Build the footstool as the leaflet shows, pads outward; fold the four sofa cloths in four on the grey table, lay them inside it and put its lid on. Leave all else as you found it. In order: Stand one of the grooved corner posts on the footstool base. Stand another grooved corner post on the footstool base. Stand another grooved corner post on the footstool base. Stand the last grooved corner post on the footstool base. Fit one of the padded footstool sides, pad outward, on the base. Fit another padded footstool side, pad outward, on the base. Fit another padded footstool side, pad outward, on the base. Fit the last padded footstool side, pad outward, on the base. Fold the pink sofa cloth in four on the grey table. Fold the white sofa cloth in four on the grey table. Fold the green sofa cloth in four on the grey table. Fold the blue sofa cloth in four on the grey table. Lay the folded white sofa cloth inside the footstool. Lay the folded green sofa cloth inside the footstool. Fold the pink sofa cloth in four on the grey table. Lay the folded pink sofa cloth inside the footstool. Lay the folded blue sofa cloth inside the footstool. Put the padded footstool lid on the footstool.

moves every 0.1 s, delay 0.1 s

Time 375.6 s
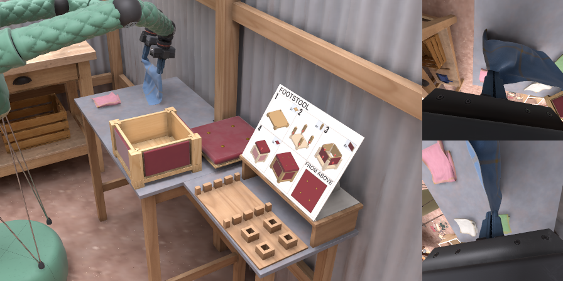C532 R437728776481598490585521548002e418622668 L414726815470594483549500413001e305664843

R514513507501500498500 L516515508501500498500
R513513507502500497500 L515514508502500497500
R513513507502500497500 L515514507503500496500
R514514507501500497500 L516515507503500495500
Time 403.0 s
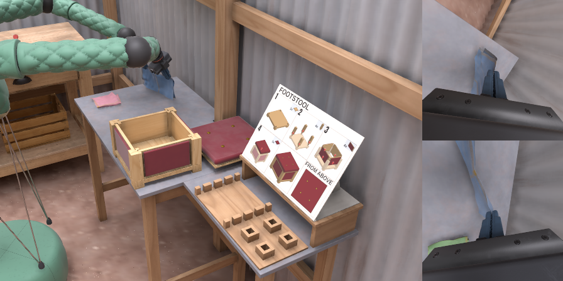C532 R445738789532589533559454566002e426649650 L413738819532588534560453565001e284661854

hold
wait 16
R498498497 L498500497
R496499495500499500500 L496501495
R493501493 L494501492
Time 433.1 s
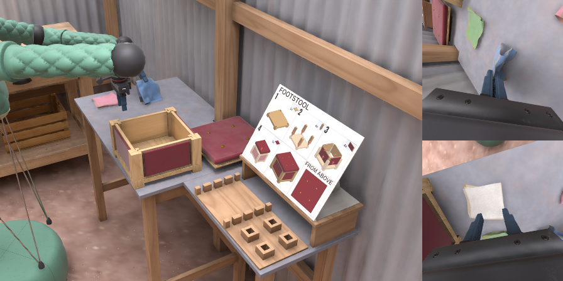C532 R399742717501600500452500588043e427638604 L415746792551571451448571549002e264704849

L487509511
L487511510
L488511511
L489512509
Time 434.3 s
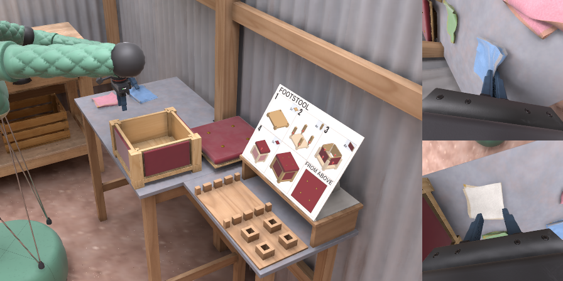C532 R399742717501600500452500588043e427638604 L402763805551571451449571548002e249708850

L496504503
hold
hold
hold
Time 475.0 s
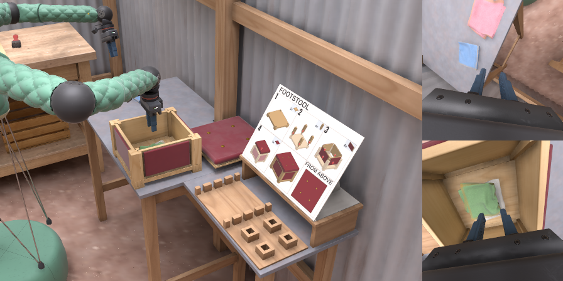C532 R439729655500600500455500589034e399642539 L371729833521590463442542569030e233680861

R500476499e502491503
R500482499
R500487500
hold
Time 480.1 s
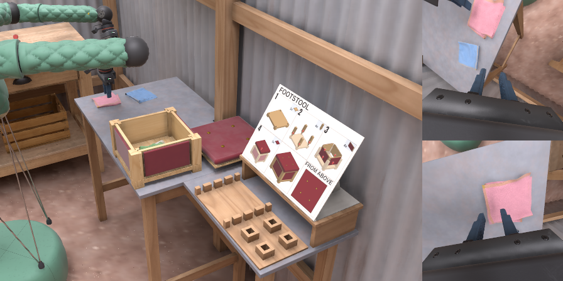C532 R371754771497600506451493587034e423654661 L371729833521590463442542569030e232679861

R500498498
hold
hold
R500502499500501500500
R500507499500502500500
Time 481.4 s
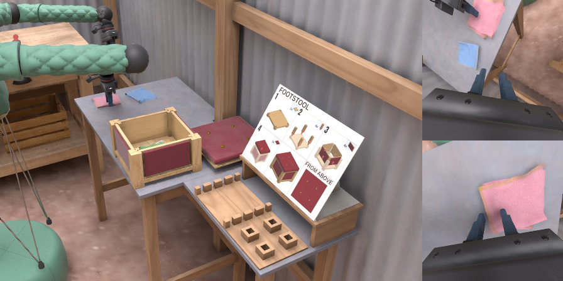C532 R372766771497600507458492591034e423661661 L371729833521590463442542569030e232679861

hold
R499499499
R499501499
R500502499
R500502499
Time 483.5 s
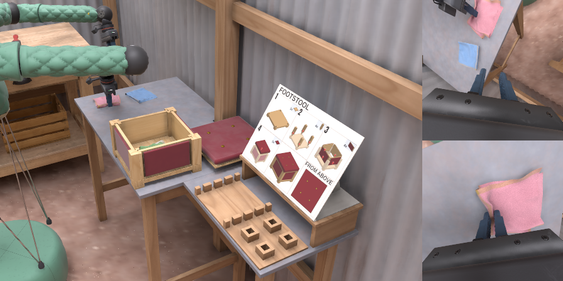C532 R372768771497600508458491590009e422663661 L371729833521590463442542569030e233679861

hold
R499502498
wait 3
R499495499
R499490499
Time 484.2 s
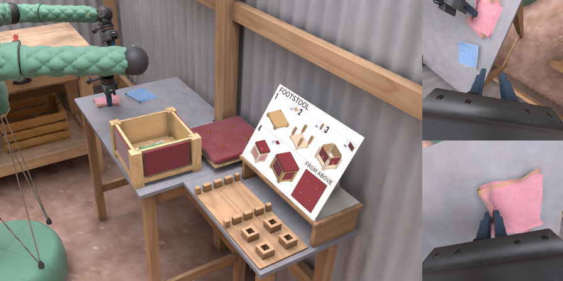C532 R372768771496600508458491590009e423663661 L371729833521590463442542569030e233679861

R499481500
R499473499
R500465497
R502461495e502481496
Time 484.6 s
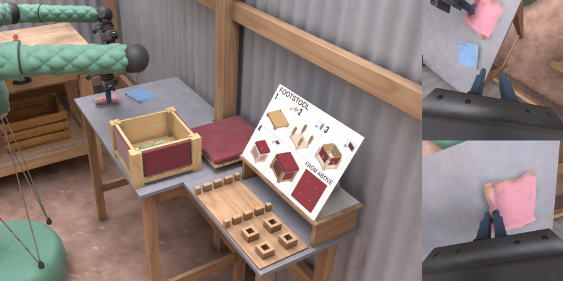C532 R371759772497600508458492590008e423657660 L371729833521590463442542569030e232679861

R504458492e503477492
R506460490e503479489 Le507505499
R506459488500499501500e504482484
R507459487e503482484
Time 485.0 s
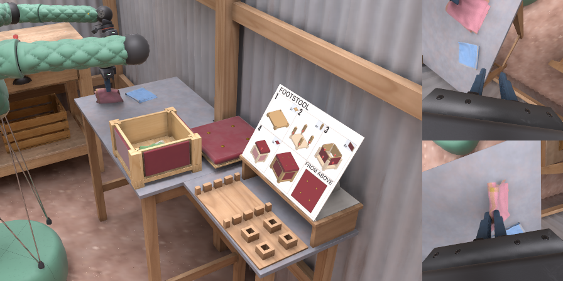C532 R373742768497600508458491590008e425646653 L371729833521590463442542569030e233680861

R507460486e503480483
R507461486
R508462484501499501500
R510467481
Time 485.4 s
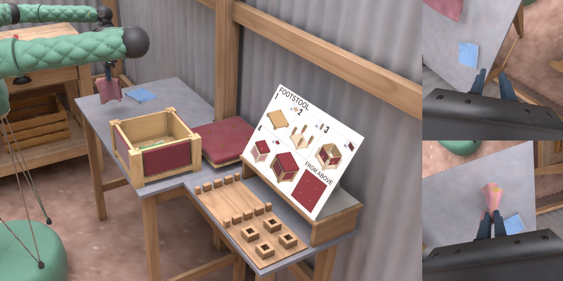C532 R376726763496600508457491590008e426637644 L371729833521590463442542569030e232680861

R512470477
R514475474
R517479469
R518483466e501493465
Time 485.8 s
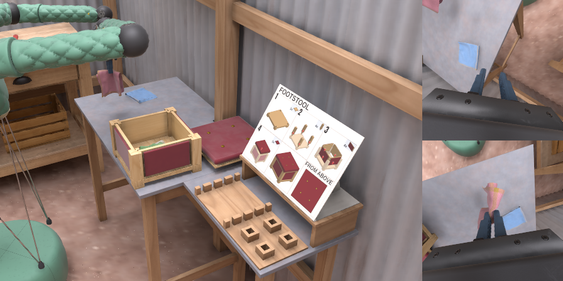C532 R382714753495599509457490590008e427632630 L371729833521590463442542569030e232680861

R518484465501499501500
R518484465
R519485464
R519484465
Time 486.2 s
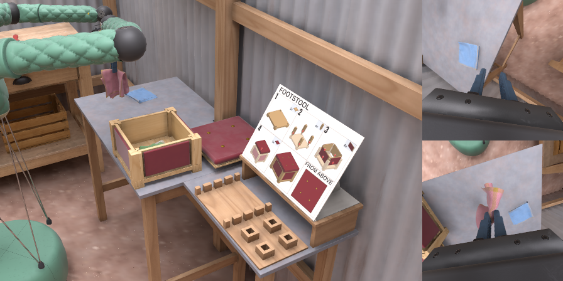C532 R390708739494599510456488589008e427630611 L371729833521590463442542569030e232680861

R519485465500500500500e495497463
R519485465
R519485465501500500500
R519485464
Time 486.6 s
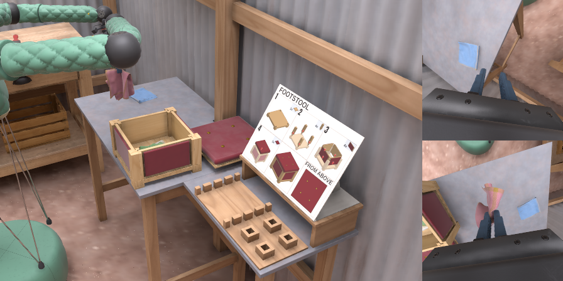C532 R399702724494599511456488589008e424629592 L371729833521590463442542569030e232680861

R518487464
R519488464500499501500e490502465
R519492465501499501500e489503467
R520494463e488506467
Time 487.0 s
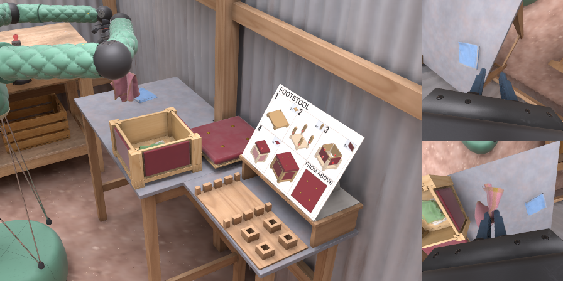C532 R407697710493599512455486588008e418629575 L371729833521590463442542569030e232680861

R519497462e487507465
R519498463
R520498463501500500500
R520498464
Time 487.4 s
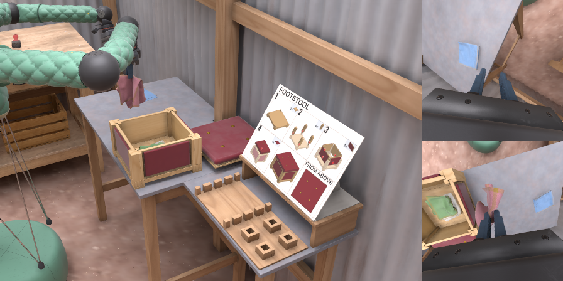C532 R415696694493599513455486588008e411632559 L371729833521590463442542569030e232680861

R520499462
R519499463500500501500
R519500464e485506475
R519502465501500500500e485506478
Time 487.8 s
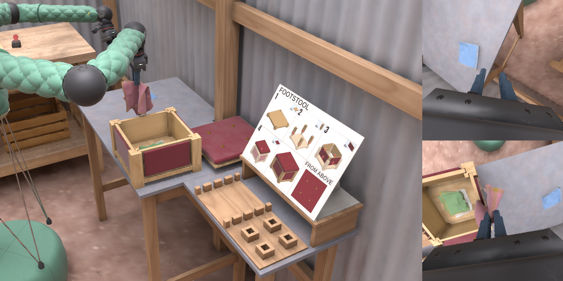C532 R424696678492599514455484588008e403636545 L371729833521590463442542569030e232680861

R517506467501500500500e486507480
R516511469501501501500
R514518473502501501500
R511525479502500501500
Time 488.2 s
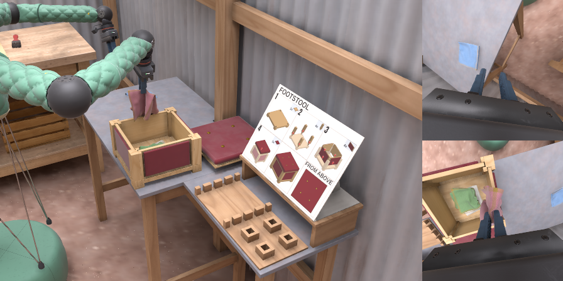C532 R432700665491598516456482588008e396640535 L371729833521590463442542569030e232680861

R508530484502500501500
R505532490503500501500
R501531496503500501500
R498527502503500501500
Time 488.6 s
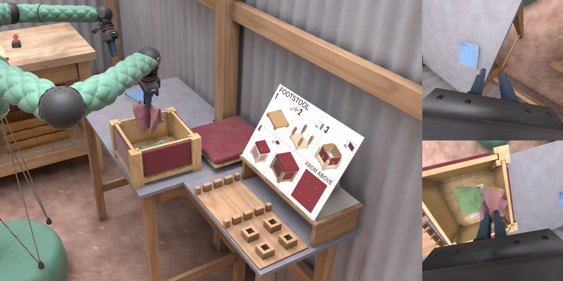C532 R436713659489597519456478587008e393645532 L371729833521590463442542569030e233680861

R497519504
R497513503502500500500e506501507
R498505502501500500500
R498500500
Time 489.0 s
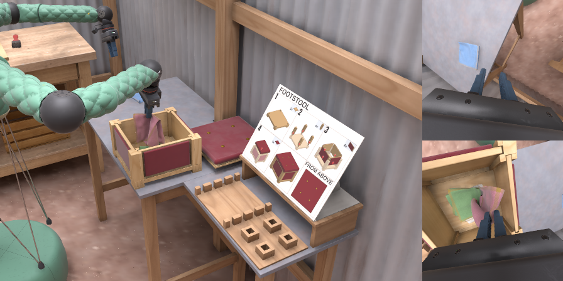C532 R435721660488597522457475586008e394646532 L371728833521590463442542569030e233679861

hold
hold
hold
hold
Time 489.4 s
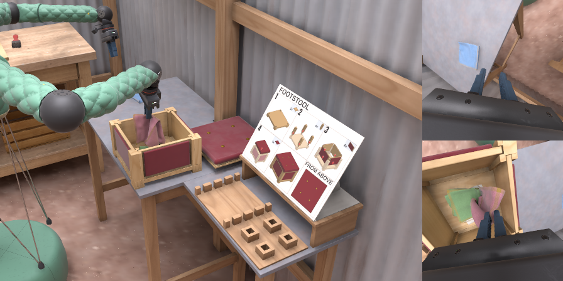C532 R435721660488597522457475587008e394646532 L371729833521590463442542569030e233679860

R499499501
hold
R498498501
R498498500
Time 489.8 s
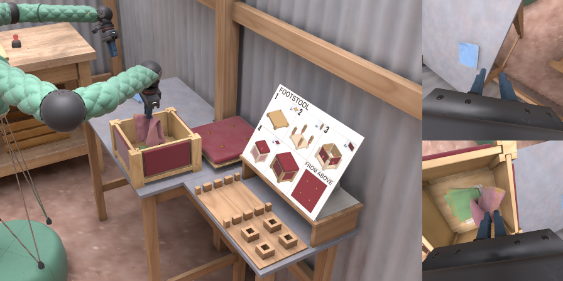C532 R435722661488597522457475587008e394646532 L371729833521590463442542569030e233679860

hold
hold
hold
hold
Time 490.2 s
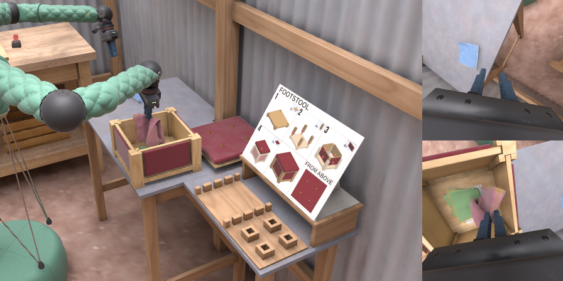C532 R435721661488597522457475587008e394646532 L371729833521590463442542569030e233679860

hold
R499499500500500501500
R500499501500499502500
R501498502499499503500
R501498502499499504500
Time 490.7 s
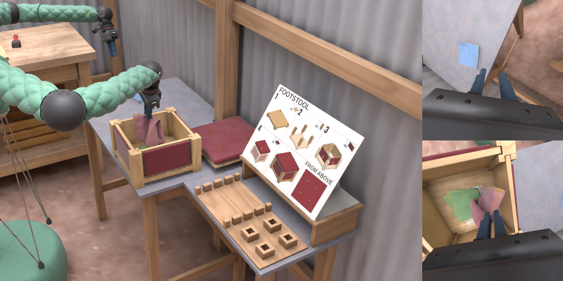C532 R435722661486597522456474586008e395646534 L371729833521590463442542569030e233679860

R500498502499498505500
R500498503498498506500
R501498503498498506500
R501498503498498506500
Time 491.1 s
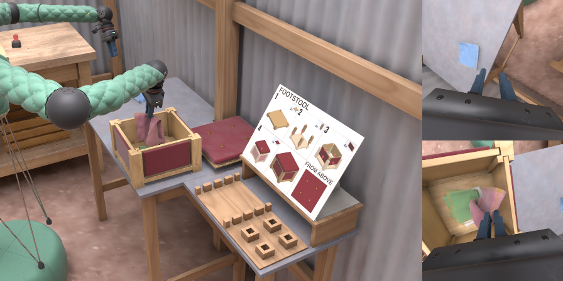C532 R436721662478596519456473586008e398646537 L371729833521590463442542569030e233679860

R501498502499498505500
R501498503499498505500
R502498502499499505500
R501498503498499506500
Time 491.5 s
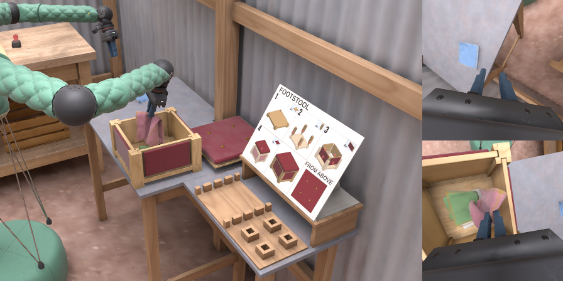C532 R437721663470594517456471585008e401646541 L371729833521590463442542569030e232679860

R501498503498498506500
R501498503498498505500
R501498502499498505500
R501498502499498506500
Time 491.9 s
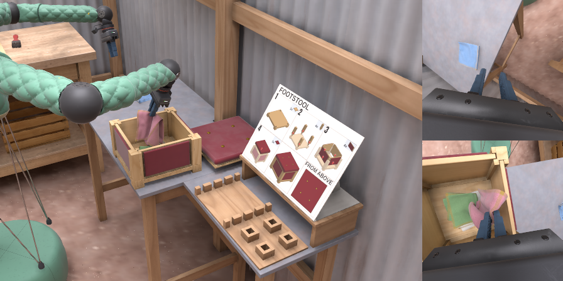C532 R438721665462591513457470585008e404646545 L371729833521590463442542569030e232679860

R501497503498498506500e512499518
R502497503498498506500
R501498503498498505500
R501498502499499505500
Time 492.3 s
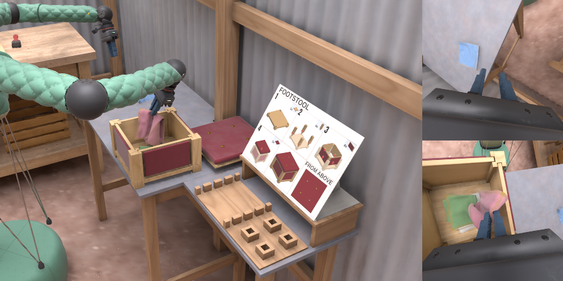C532 R439721666453588510457468584008e408646550 L371729833521590463442542569030e232680861

R500498501499499503500
R500498500499499502500
R499499500
hold
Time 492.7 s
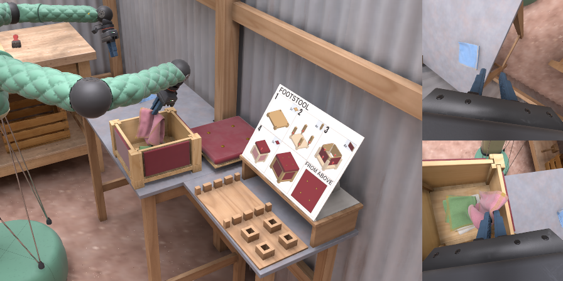C532 R439720667449586508457467584008e409646552 L371729833521590463442542569030e232680861

hold
hold
R500498498500500499500
R500498496499500498500
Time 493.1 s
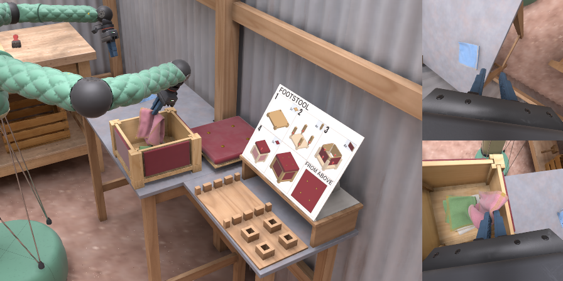C532 R439720667449586508457467584008e409646552 L371729833521590463442542569030e232680861

R501498493498501496500
R501497491497501495500
R502497490496501494500
R503497489495500493500
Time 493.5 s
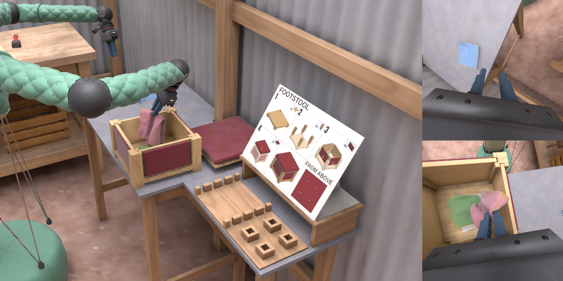C532 R440720664454589505456472585008e407645550 L371729833521590463442542569030e232680861

R503497488495500493500
R503497489496501493500e500493501
R503497489496501493500e501495502
R503496489495500493500e501496502
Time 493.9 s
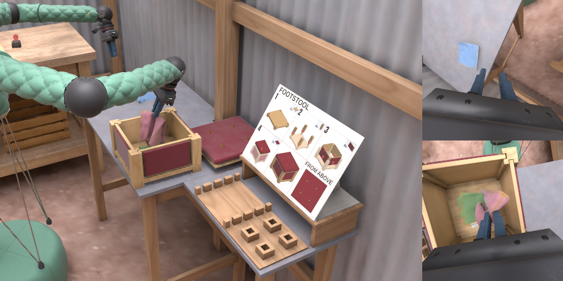C532 R442720659464593500455483588008e406643547 L371729833521590463442542569030e232680861

R502496488495500494500
R503497488495501494500
R503496489496501493500
R503497489496500493500
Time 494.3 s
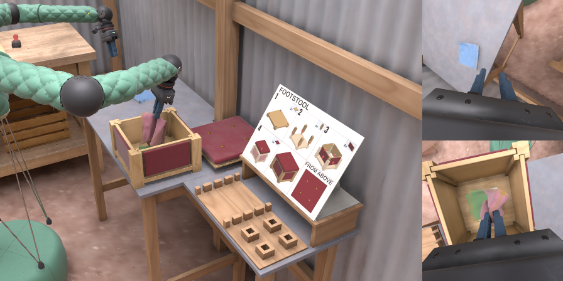C532 R444719654473596493454493589008e404641545 L371728833521590463442542569030e232680861

R503497488495500493500
R503497488495501493500
R502498489495500493500
R502499489496500493500
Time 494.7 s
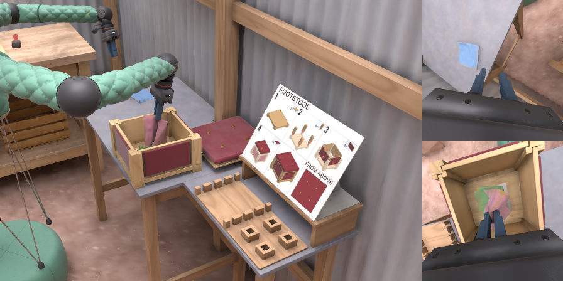C532 R445718649483598487455504589008e402641543 L371729833521590463442542569030e232680861

R503500488496500494500
R503501488495499494500
R502501489495499493500
R502501489495499493500
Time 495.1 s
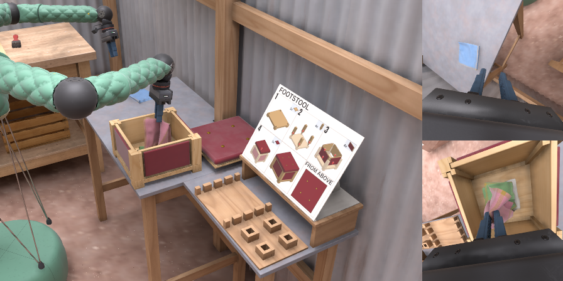C532 R447719645492598480455514588008e401641541 L371729833521590463442542569030e232680861

R503501488495499493500
R503501488495499493500
R502501489496499494500
R502501489496499494500e502496503
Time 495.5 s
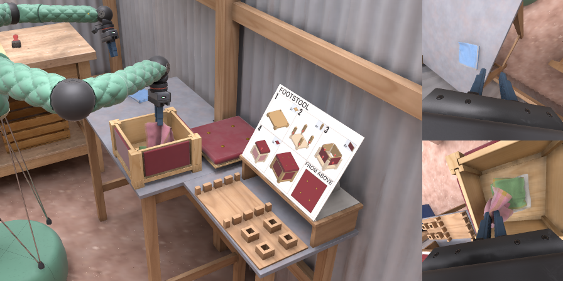C532 R448720640502596473456525586008e399642539 L371729833521590463442542569030e233680861

R502501488495499493500e502496503
R503501488495499493500
R503502489495499493500
R503501489496499493500
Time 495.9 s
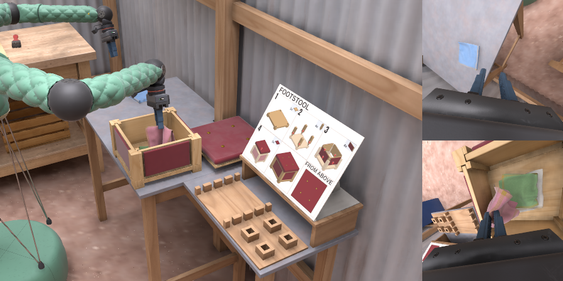C532 R450721635512594467457535583008e398641537 L371729833521590463442542569030e233680861

R502501489496499494500
R501500490496499495500
R501500493497500496500
R501499495498500497500
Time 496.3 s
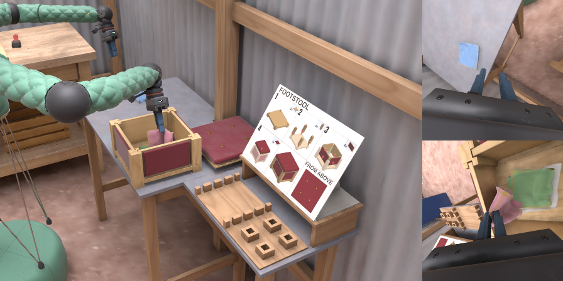C532 R451722631520590462459543581008e397642536 L371729833521590463442542569030e233680861

R500499497
hold
hold
hold
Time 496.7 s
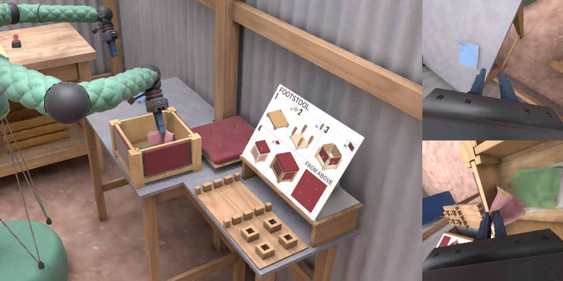C532 R452722630522589461460545580008e397642536 L371729833521590463442542569030e233680861

hold
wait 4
R498498501501500500500
R497498502502500501500
R497498504504500502500
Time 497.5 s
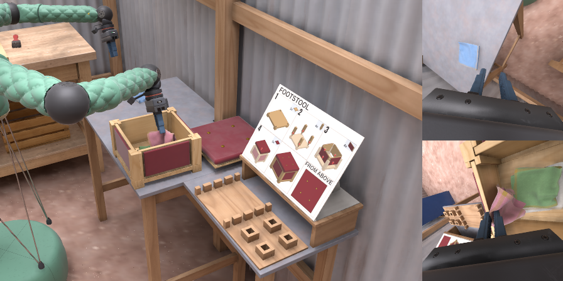C532 R451722630521590462460544580008e397642535 L371729833521590463442542569030e233680861

R496497505506500503500
R495497506508500504500
R495497507508500504500
R496497507508500504500
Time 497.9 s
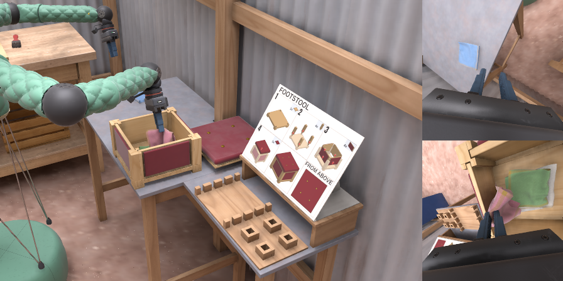C532 R450722632517594470458534584008e395643533 L371729833521590463442542569030e233680861

R496497507508500505500
R495497507508500505500
R495497507508500504500
R495497507508500504500
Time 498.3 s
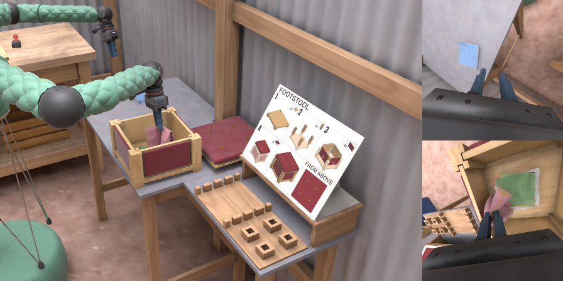C532 R449721636510598481456522587008e393644531 L371729833521590463442542569030e233680861

R495497507508500504500
R495497508508500504500
R495496508509500505500
R495496507508500505500e501497501
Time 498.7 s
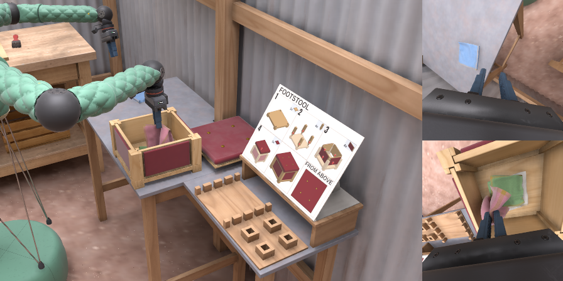C532 R447720639504600493455508589008e391645529 L371729833521590463442542569030e233680861

R495496507508500504500
R495496507508500504500
R495497507508500504500
R495497508508500504500
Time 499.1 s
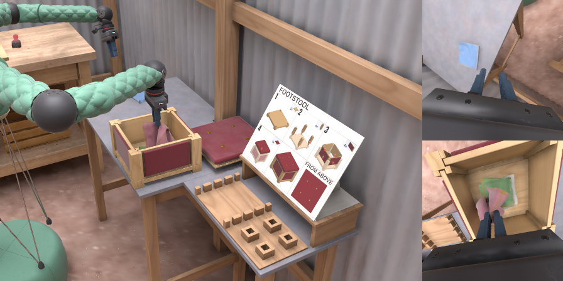C532 R445719642497600505455495589008e389645527 L371729833521590463442542569030e233680861

R495497507508500504500
R495498507508500505500
R495498507508500505500
R496499507508500504500
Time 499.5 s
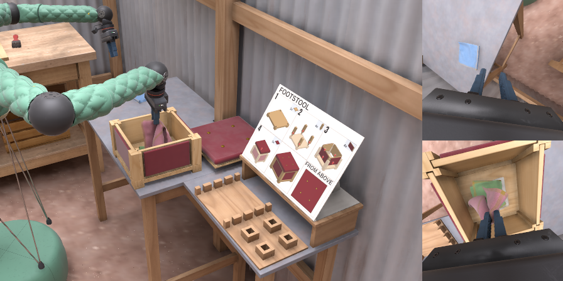C532 R444719645491598516456481588008e388646526 L371729833521590463442542569030e233680861

R496500506508500504500
R495501506508500504500
R496501507508500504500
R496501507508500504500
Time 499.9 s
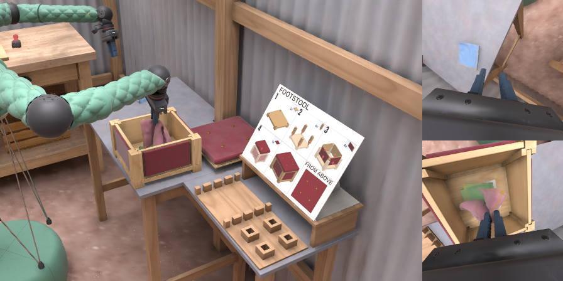C532 R442720648485595527457469585008e387647525 L371729833521590463442542569030e233680861

R496501507509500504500
R495500506509500504500
R496500506508500505500
R496500506508500505500
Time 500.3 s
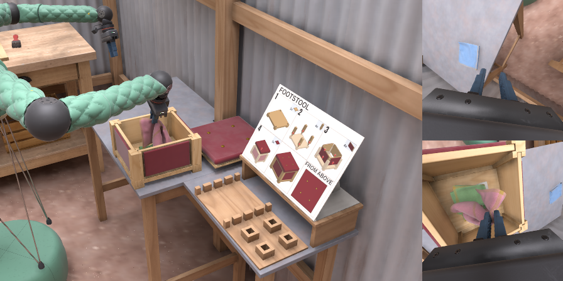C532 R441721651479590539460456580008e386649524 L371729833521590463442542569030e233680861

R496500507508500504500
R496500507508500504500
R496500506508500504500
R496500506508500504500
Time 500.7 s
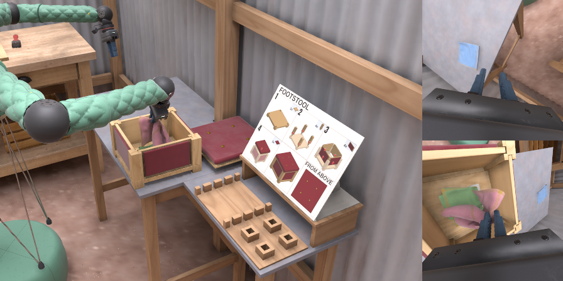C532 R440721654473583549463444574008e385650523 L371729833521590463442542569030e233680861

R495500506508500504500
R496501507508500505500
R496500506508500505500e507500506
R496499506508500504500
